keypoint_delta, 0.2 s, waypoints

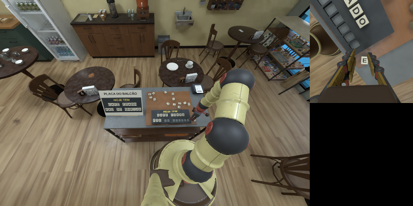R 384 987 410, -2 100 1, 48 0 88, 33. Base. Head -2 59. Camera 1069, 0 86 51, 100 0 0

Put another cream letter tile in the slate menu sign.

R534510493497499500505500495 B500500500 E499500
